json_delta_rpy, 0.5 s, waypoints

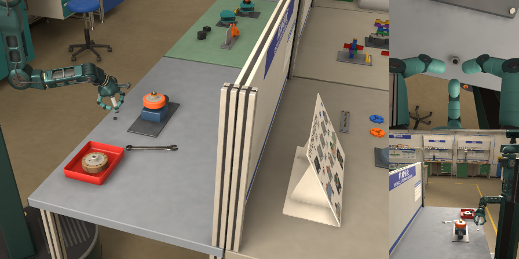R 410 -50 53, 18 -3 -98, -89 -43 -15, 28, tips 0 -22 136, 19 11 136, -19 11 136. Base. Camera -70 -1682 1059, 40 73 -55, 88 -47 2

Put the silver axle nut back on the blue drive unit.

{"arm": {"position": {"x": -3.2, "y": 4.3, "z": -51.3}, "rotation": {"roll": 1.5, "pitch": 10.0, "yaw": 0.5}, "thumb": {"thumb_x": 0.0, "thumb_y": 1.5, "thumb_z": 0.0}, "index": {"index_x": -1.0, "index_y": -0.3, "index_z": 0.1}, "middle": {"middle_x": 0.9, "middle_y": -0.5, "middle_z": 0.1}}, "base": {"forward": 0.2, "left": 0.0, "turn_left": 0.0}}
